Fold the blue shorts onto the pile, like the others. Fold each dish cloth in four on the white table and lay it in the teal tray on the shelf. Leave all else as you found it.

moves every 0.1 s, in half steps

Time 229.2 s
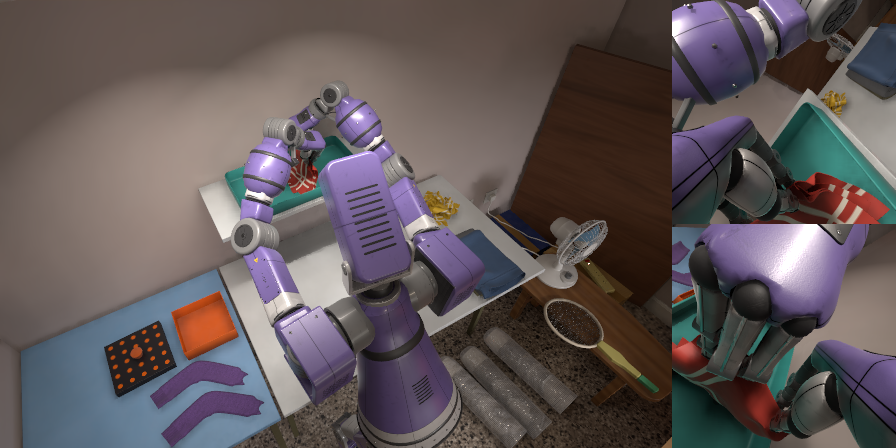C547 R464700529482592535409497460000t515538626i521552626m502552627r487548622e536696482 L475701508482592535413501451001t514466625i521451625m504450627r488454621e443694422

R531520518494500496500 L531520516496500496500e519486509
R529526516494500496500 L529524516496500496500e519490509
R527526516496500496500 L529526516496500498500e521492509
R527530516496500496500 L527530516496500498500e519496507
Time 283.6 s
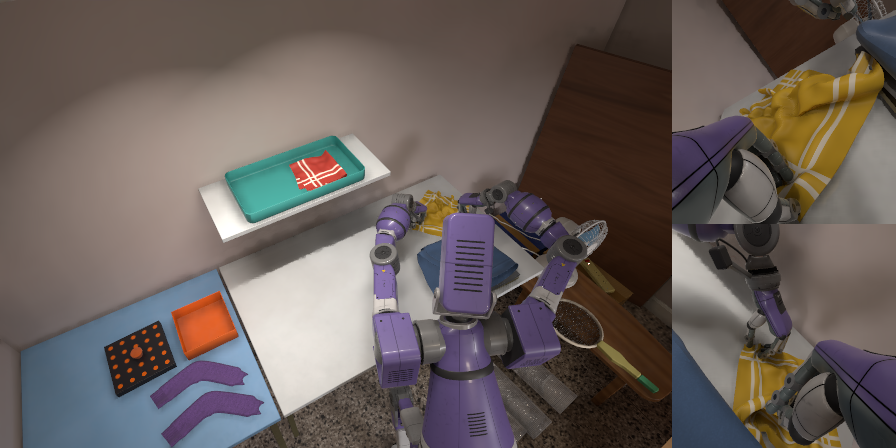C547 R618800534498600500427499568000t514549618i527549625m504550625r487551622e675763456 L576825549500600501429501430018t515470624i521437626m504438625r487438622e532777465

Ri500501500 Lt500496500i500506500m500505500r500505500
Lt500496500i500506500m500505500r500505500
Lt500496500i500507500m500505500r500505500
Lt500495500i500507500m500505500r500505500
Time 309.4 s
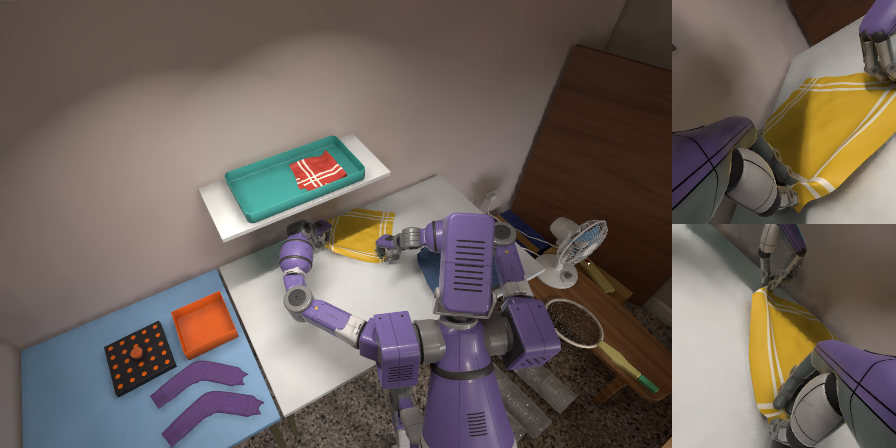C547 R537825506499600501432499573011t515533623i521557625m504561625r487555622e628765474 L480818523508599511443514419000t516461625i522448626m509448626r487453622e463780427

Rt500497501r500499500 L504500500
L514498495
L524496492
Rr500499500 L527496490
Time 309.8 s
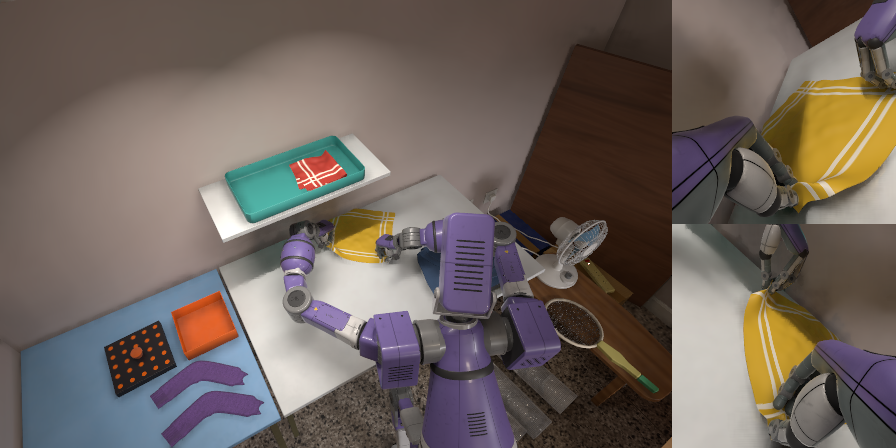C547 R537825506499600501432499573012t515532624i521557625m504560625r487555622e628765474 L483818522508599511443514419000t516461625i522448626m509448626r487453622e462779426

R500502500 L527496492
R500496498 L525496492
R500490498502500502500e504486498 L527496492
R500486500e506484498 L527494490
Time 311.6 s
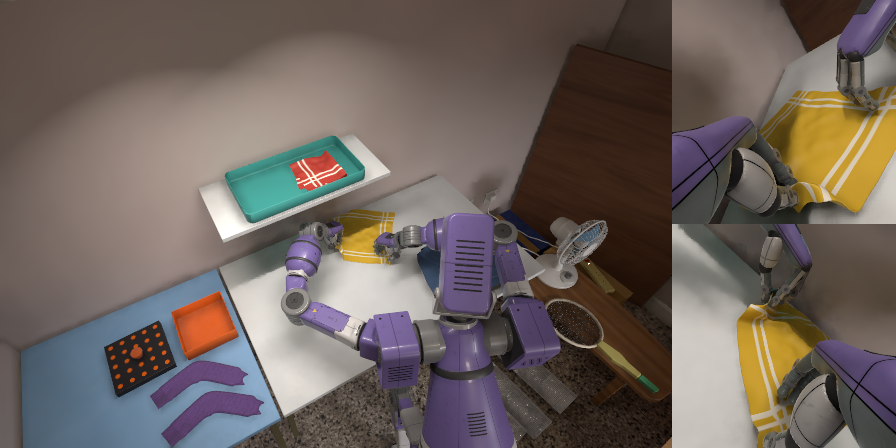C547 R537822506498600502432498573040t515519624i521574625m504574625r488574622e628763474 L491816520508599511443514419000t516461625i522448626m509448626r487453622e461779424

hold
hold
hold
R502508498
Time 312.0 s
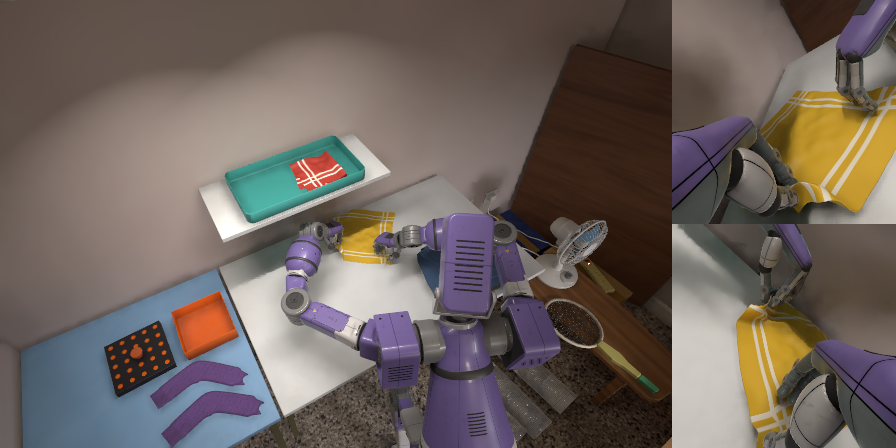C547 R537822506498600502432498573040t515519624i521574625m504574625r488574622e628763474 L491816520508599511443514419000t516461625i522448626m509448626r487453622e461779424

R502514498500500502500
R502518500
R502516500
R500510500
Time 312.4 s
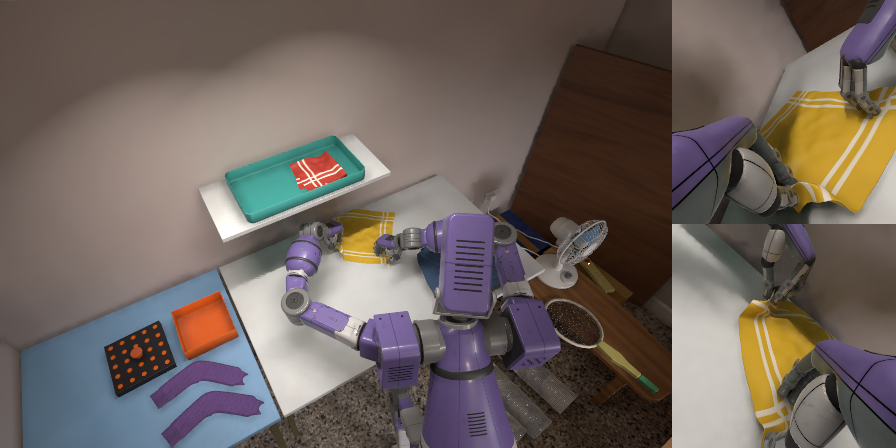C547 R537825506497600502432497573040t515519624i521574625m504574625r488574622e629765474 L491816520508599511443514419000t516461625i522448626m509448626r487453622e461779424

hold
L500500500
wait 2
R500506500502500500500t500500501
R500506500502500502500
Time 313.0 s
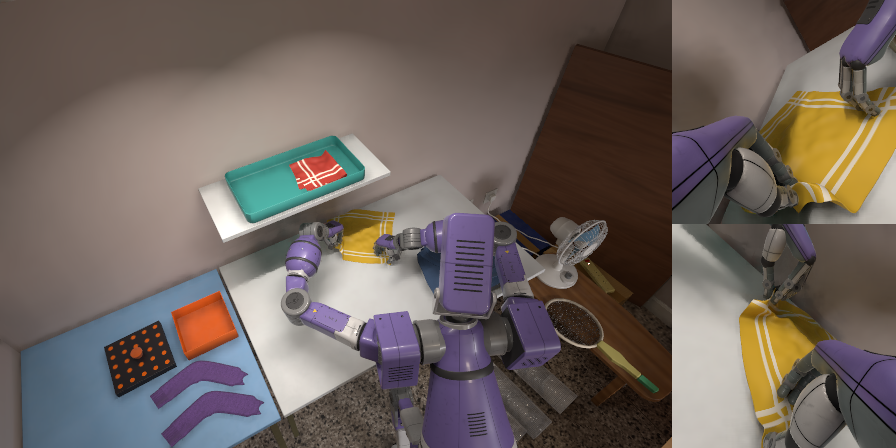C547 R537825506498600502432497573040t515519624i521574625m504574625r488574622e629765474 L492816519508599511443514419000t516461625i522448626m509448626r487453622e461779424

hold
hold
Rt500504500i500497500m500497500r500497500
R498508502t500506500i500495500m500495500r500495500
Ri500495500m500495500r500495500
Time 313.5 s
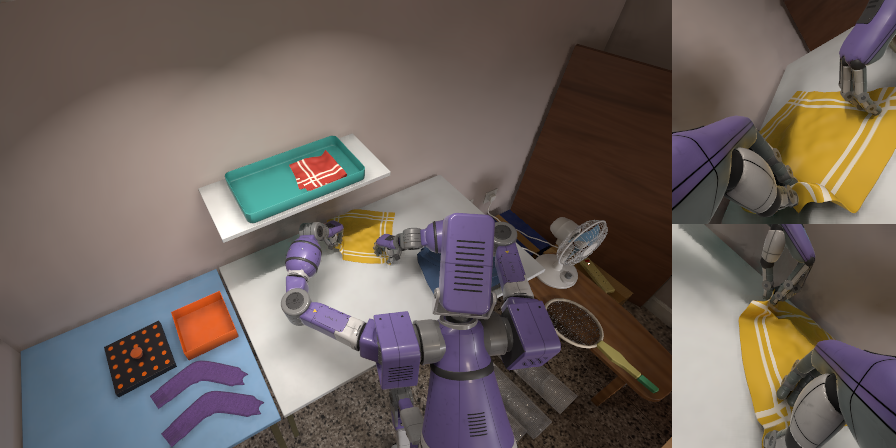C547 R537825506497600502432496573035t514521625i521570625m504571625r488571622e629765474 L492816519508599511443514419000t516461625i522448626m509448626r487453622e461779424

R498508502t500506500i500495500m500495500r500495500
R498508504t501506500i500495500m500495500r500495500
R496508504t501506500i500495500m500495500r500495500
Rt501507500i500495500m500495500r500495500
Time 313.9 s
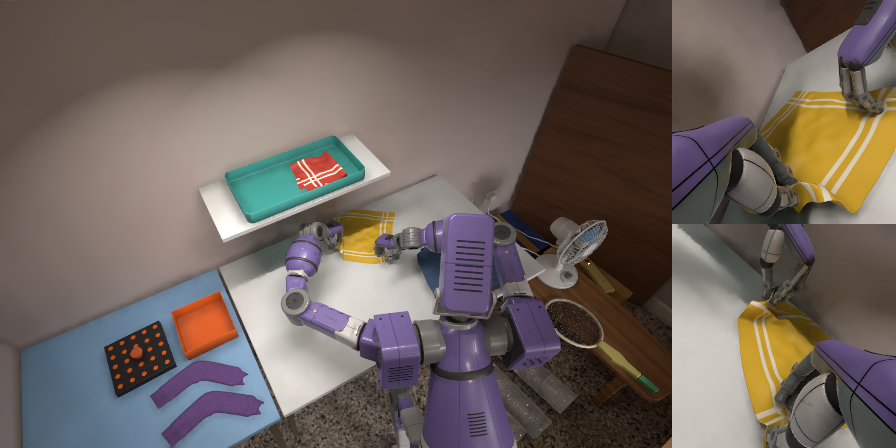C547 R536825506497600502432496573024t514526625i521565625m504565625r488565622e628765474 L492816519508599511443514419000t516461625i522448626m509448626r487453622e461779424

R498508502t500507500i500495500m500495500r500495500
R498508504t500507499i500495500m500495500r500495500
R496510504t500507499i500494500m500495500r500495500
Rt500507500i500494500m500494500r500495500
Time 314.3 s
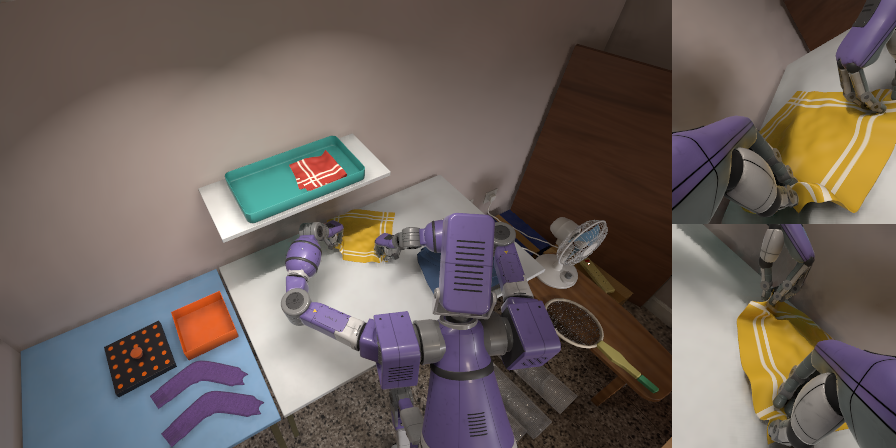C547 R536825507497600503432496573013t514532625i521559626m504560626r488560622e628765474 L492816519508599511443514419000t516461625i522448626m509448626r487453622e461779424

R496508502t501505500i500494500m500494500r500495500
Rt501505500i500494500m500494500r500495500
R498508502t501507499i500494499m500494499r500495500
R498508502i500494499m500494500r500495500
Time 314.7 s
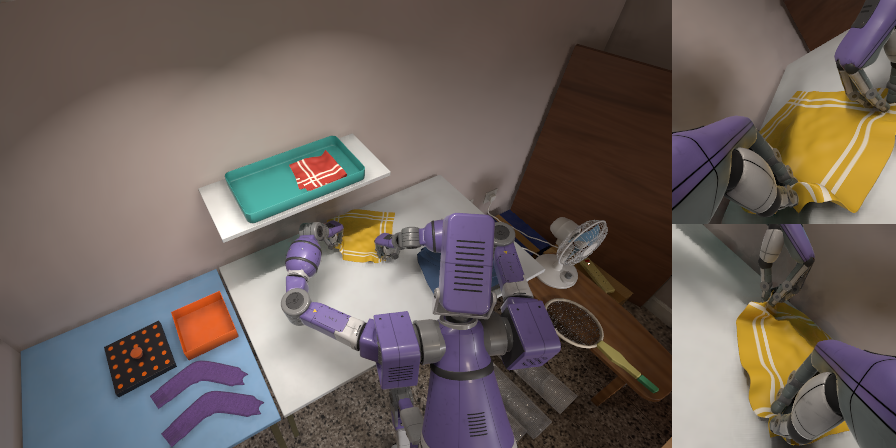C547 R536825507497600503432496573000t515537625i521552626m504553626r488553622e627765474 L492816519508599511443514419000t516461625i522448626m509448626r487453622e461779424

Rt501506500i500494499m500494500r500494500
Rt501502499i500497499m500498499r500495500
Rt502518494i499489496m500495497
Rt504533485i497481491m501490494
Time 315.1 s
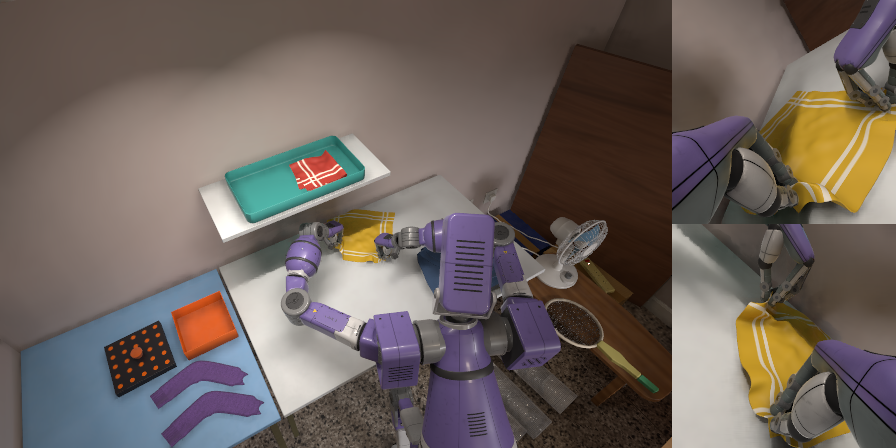C547 R535825508497600503432496573000t514540624i521548625m504549625r488547622e627765474 L491816519508599511443514419000t516461625i522448626m509448626r487453622e461779424

Rt506542477i497476487m501487493
Rt507536479i497479488
Rt507534480i496479489
Rt507532481
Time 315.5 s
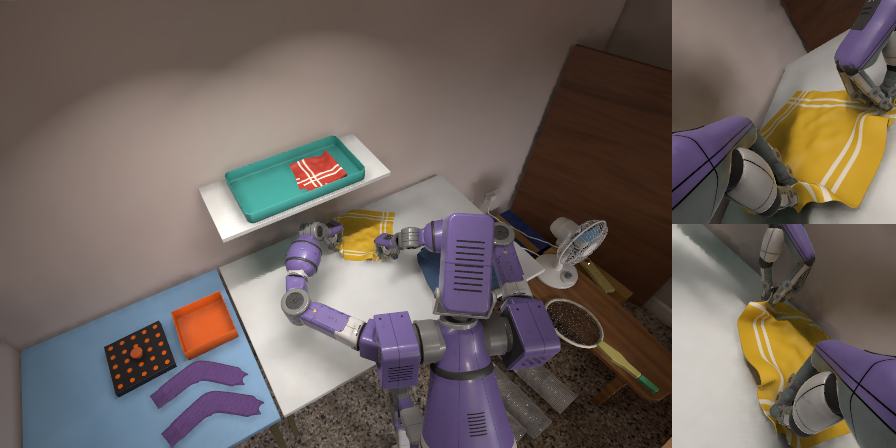C547 R535825508497600503432496573000t513547622i521547625m504548625r488547622e627766475 L491816519508599511443514419000t516461625i522448626m509448626r487453622e461779424

hold
Rt507532481i497479488
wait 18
R500496500
R502488498500500498500
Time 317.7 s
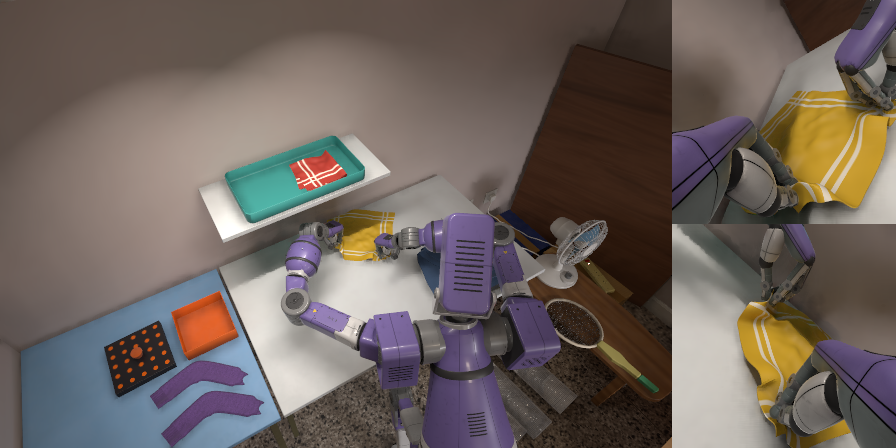C547 R535825507497600503432496573000t513547622i521546624m504548625r488547622e627765474 L491816519508599511443514419000t516461625i522448626m509448626r487453622e461779424

R502480498e498482498
R504476498e500480498
R504476496e506484498
R506478494e508484497
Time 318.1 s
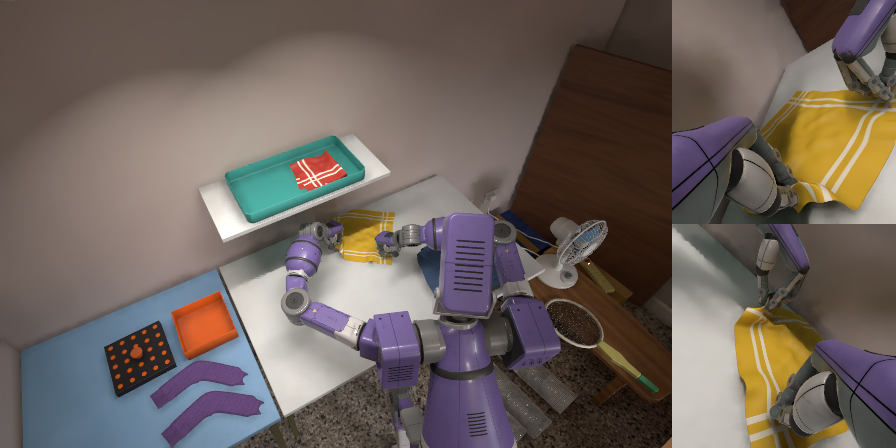C547 R536821507498600503432496573000t513547622i521546624m504548625r488547622e628762474 L491816519508599511443514419000t516461625i522448626m509448626r487453622e461779424

R504486496t504508497i499496498m500498498r500504500e506488498
R502496500t502504498i500499499m500500499e500498500
Rt502501499i501500500m500501500
Rt501499499i501499500
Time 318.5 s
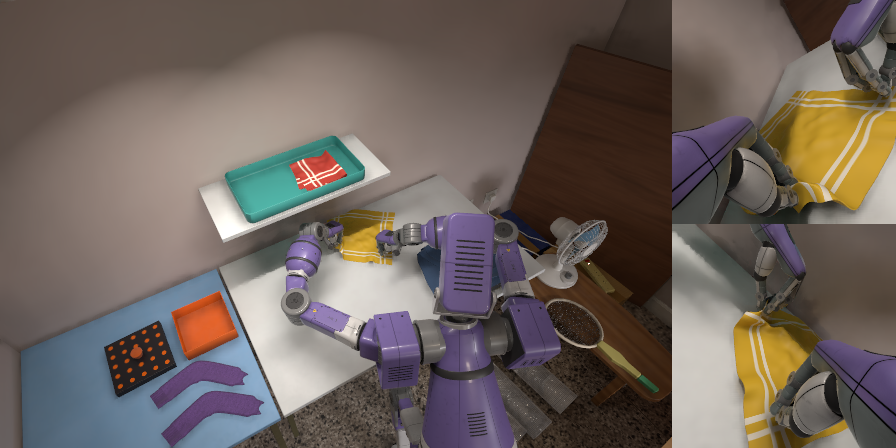C547 R537819506498600503432496573000t513546622i522550625m503550625r488551622e628761474 L492816519508599511443514419000t516461625i522448626m509448626r487453622e461779424

Ri500499500m499500500
Rt500499500i500499500
hold
Rt500499500i501501500m500502501r500501500
